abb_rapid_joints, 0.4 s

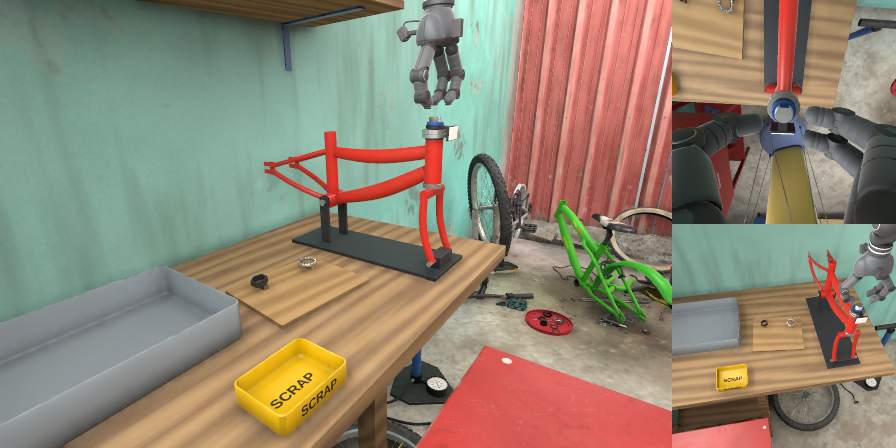R joints 122 37 -114 115 -76 21 -86, 687 -177 1146, 0 0 -100, -32 -95 0, 44, tips 0 -35 163, 15 31 160, -15 32 160. Torso joints 745. Base. Camera 586 673 1169, 35 -88 -32, -93 -35 -4
MoveAbsJ [121.8,36.9,-113.9,115.3,-76.2,20.7,-85.6], vmax, fine, tool0;
g_MoveTo 44.2;
Set_thumb [0.0,-35.2,162.5];
Set_index [15.2,31.1,159.9];
Set_middle [-15.2,32.0,160.2];
Set_torso [745.5];
Set_base [0.0,0.0,0.0];

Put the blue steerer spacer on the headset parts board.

MoveAbsJ [123.3,36.1,-117.4,115.7,-73.0,20.8,-85.0], vmax, fine, tool0;
g_MoveTo 42.9;
Set_thumb [0.0,-33.7,159.3];
Set_index [15.2,32.1,160.4];
Set_middle [-15.2,32.7,160.1];
Set_torso [743.7];
